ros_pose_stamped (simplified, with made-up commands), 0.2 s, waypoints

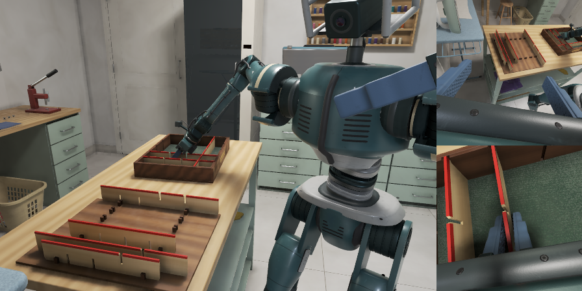R 38 -724 34, 35 -55 -76, -84 -54 0, 14. L 504 204 473, 6 -89 -46, -100 -7 0, 110. Base. Camera 837 311 523, -69 -65 -31, -69 72 0
right_pose: {position: {x: 0.0377, y: -0.7238, z: 0.0337}, orientation: {x: 0.824, y: -0.449, z: 0.304, w: 0.166}}
right_gripper: {position: 0.0135}
left_pose: {position: {x: 0.5042, y: 0.2039, z: 0.4725}, orientation: {x: 0.625, y: -0.581, z: 0.380, w: 0.357}}
left_gripper: {position: 0.1100}
base: {forward: 0.0000, left: 0.0000, turn_left: 0.000}

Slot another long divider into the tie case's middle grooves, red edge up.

right_pose: {position: {x: 0.0377, y: -0.7237, z: 0.0367}, orientation: {x: 0.821, y: -0.449, z: 0.310, w: 0.167}}
right_gripper: {position: 0.0235}
left_pose: {position: {x: 0.5043, y: 0.2040, z: 0.4728}, orientation: {x: 0.625, y: -0.581, z: 0.380, w: 0.357}}
base: {forward: 0.0001, left: -0.0004, turn_left: 0.001}
